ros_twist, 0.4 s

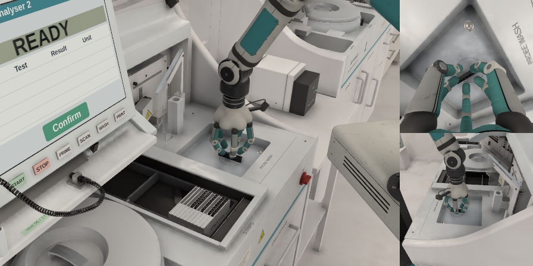R 536 279 38, 5 -4 -100, -68 73 -6, 34, tips 0 -25 147, 24 -8 147, 15 20 147, -15 20 147, -23 -8 147. Camera -553 695 792, 82 -24 -52, -26 -96 4

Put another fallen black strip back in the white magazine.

twist: {linear: {x: 0.019, y: 0.022, z: 0.030}, angular: {x: 0.07, y: 0.03, z: -1.06}}
gripper: {position: 0.034}
thumb: {thumb_x: 0.000, thumb_y: 0.000, thumb_z: 0.000}
index: {index_x: 0.000, index_y: 0.000, index_z: 0.000}
middle: {middle_x: 0.000, middle_y: 0.000, middle_z: 0.000}
ring: {ring_x: 0.000, ring_y: 0.000, ring_z: 0.000}
little: {little_x: 0.000, little_y: 0.000, little_z: 0.000}
